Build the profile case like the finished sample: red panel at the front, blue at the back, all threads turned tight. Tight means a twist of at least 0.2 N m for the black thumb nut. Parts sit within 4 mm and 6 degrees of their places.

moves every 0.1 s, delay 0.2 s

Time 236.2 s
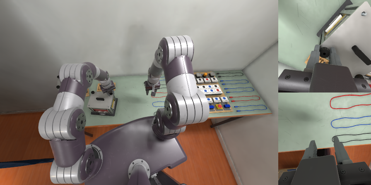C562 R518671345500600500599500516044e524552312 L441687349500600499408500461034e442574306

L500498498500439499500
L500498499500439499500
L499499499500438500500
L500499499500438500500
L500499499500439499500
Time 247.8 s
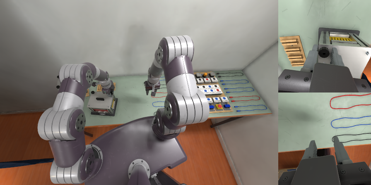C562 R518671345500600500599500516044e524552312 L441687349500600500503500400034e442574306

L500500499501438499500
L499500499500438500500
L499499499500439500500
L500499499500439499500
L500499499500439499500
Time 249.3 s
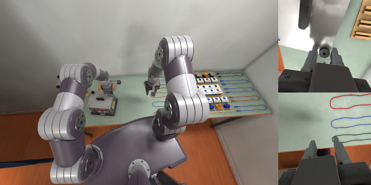C562 R518671345500600500599500516044e524552312 L441687349500600500476500597034e442574306

L500500499501439499500
L500500499501442499500
L499499498500463500500
L499498499500486500500
L500499499
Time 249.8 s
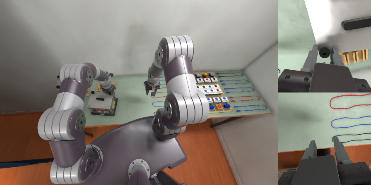C562 R518671345500600500599500516044e524552312 L441688349500600500406500533034e442574306

L500499499500500500500
hold
L500499499
L500500499500504500481
L500499499500525500500
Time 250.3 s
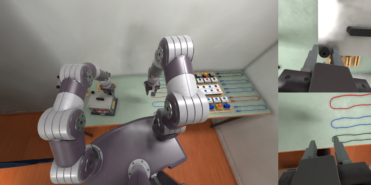C562 R518671345500600500599500516044e524552312 L441687349500600500402500521034e442574306

L500499499500548500500
L500499499500559501500
L500499499500561501500
L500499499500561500500
L500499499500562500500
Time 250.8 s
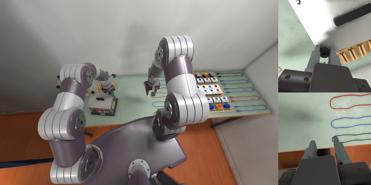C562 R518671345500600500599500516044e524552312 L441687349500600499437500578024e442574306

L500499499500562500500
L500499499500561500500
L500499499500561501500
L500499499501562501500
L500499499500562500500
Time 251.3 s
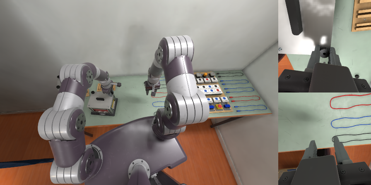C562 R518671345500600500599500516044e524552312 L441687349500600499543500590024e442574306

L500499499500562500500
L500499499500561501500
L500499499500561501500
L500499499500561501500
L500499499500561501500
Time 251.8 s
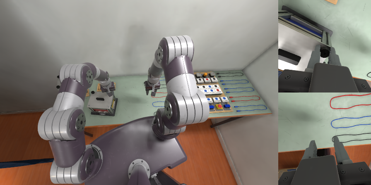C562 R518671345500600500599500516044e524552312 L441687349500600500600500500023e442574306

L500499499500562501500
L500499499501562501500
L500499499501561501500
L500499499501561501500
L500499499501561501500
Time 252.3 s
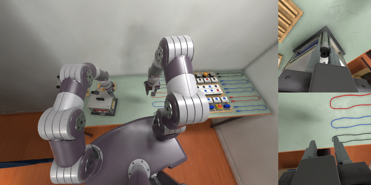C562 R518671345500600500599500516044e524552312 L441687349501600499554499416023e442574306

L500499499501562501500
L500499499501562501500
L500499499501562501500
L500499499501561501500
L500499499501554500511
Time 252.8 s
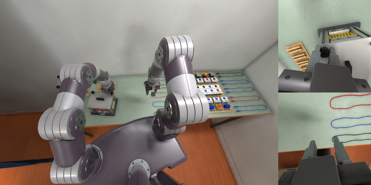C562 R518671345500600500599500516044e524552312 L441687349500600499448499415023e442575306

L500499499501512500500
L500499499500467500500
L500499499500443500500
L500500499500439500500
L500500498500439499500
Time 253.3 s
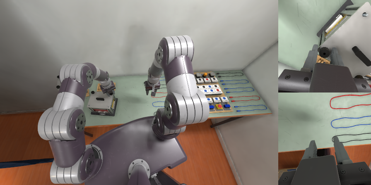C562 R518671345500600500599500516044e524552312 L441687349500600500424500435034e442575306

L499499498500438499500
L499499499500439500500
L500499499500438500500
L500499499500439500500
L500499499500439499500
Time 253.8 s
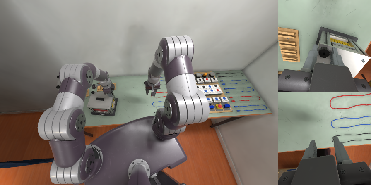C562 R518671345500600500599500516044e524552312 L441688349500600500514500401034e442575306

L500499499501439499500
L499499499500439500500
L500499499500439500500
L500499499500438499500
L500499498500439499500
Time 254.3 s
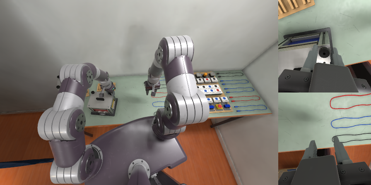C562 R518671345500600500599500516044e524552312 L441688349500600500595500469034e442574306

L499499499500439499500
L500499499500438500500
L500499499500439500500
L500499499501439499500
L500500499501439499500
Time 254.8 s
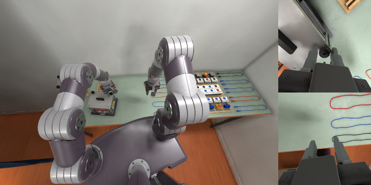C562 R518671345500600500599500516044e524552312 L441687349500600499560501580034e442575306

L499499498500439499500
L499499499500439500500
L500499499500439500500
L500499499500439500500
L500499499501438499500
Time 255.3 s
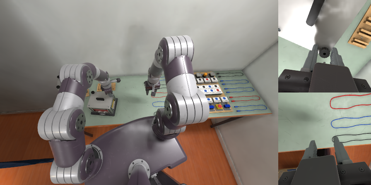C562 R518671345500600500599500516044e524552312 L441688349500600500455500589034e442575306

L500499499501446499481
L500499498500484500500
L500499499500526501500
L500499499500548501500
L500499499500552501500
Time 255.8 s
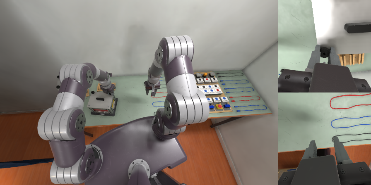C562 R518671345500600500599500516044e524552312 L441688349500600500409500541023e442574306

L500499499500552501500
L500499499500551501490
L500499499500552501500
L500499499500552501500
L500499499501551501500
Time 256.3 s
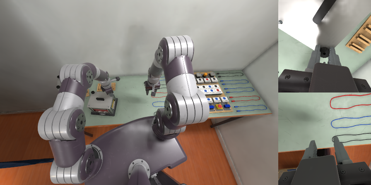C562 R518671345500600500599500516044e524552312 L441688349500600500479501598023e442575306

L500499499501551501500
L500499499501552501500
L500499499500549501500
L500499499500530500500
L500499499500511500500
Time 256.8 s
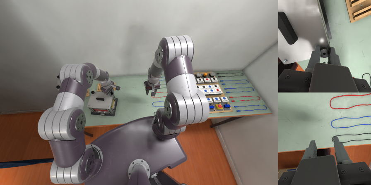C562 R518671345500600500599500516044e524552312 L441688349500600500566500575023e442575306

hold
hold
L500499499500511500500
L500498499500522501500
L500498499500527501500
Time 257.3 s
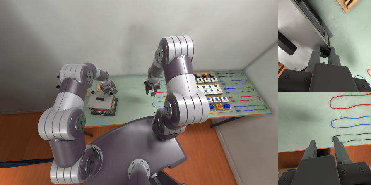C562 R518671345500600500599500516044e524552312 L441688349500600500580500561023e442575306

L500498499500527501500
L500498499501528501500
L500498499500528501500
L500498499500527501500
L500498499500527500500
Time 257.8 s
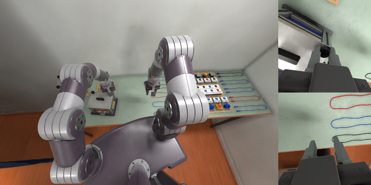C562 R518671345500600500599500516044e524552312 L441688348500600500599500516023e442575306

L500498499500527501500
L500498499500526501500
L500498499500520500500
L500498499501514500500
L500499499500496500500
